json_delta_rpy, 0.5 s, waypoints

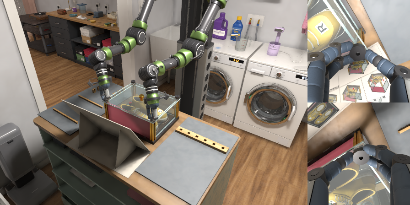R 684 -159 1027, -2 -3 -100, -46 -89 3, 16, tips 0 -16 144, 12 16 146, -12 19 146. L 685 165 1027, -3 -3 -100, 62 78 -4, 16, tips 0 17 144, 12 -17 146, -12 -14 145. Base. Camera 1463 703 1748, -69 -47 -55, -56 83 0

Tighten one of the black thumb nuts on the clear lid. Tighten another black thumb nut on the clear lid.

{"right": {"position": {"x": -1.7, "y": 0.1, "z": -0.1}, "rotation": {"roll": 0.1, "pitch": 0.0, "yaw": -9.3}, "grip": 0.01, "thumb": {"thumb_x": 0.0, "thumb_y": 19.0, "thumb_z": -8.9}, "index": {"index_x": 0.0, "index_y": -15.1, "index_z": -6.3}, "middle": {"middle_x": 0.0, "middle_y": -17.7, "middle_z": -6.9}}, "left": {"position": {"x": -0.6, "y": -0.2, "z": 1.1}, "rotation": {"roll": -0.2, "pitch": -0.1, "yaw": -9.1}, "grip": 0.01, "thumb": {"thumb_x": 0.0, "thumb_y": -18.7, "thumb_z": -8.3}, "index": {"index_x": 0.0, "index_y": 19.0, "index_z": -8.0}, "middle": {"middle_x": 0.0, "middle_y": 12.4, "middle_z": -5.6}}, "base": {"forward": 0.0, "left": 0.1, "turn_left": 0.0}}
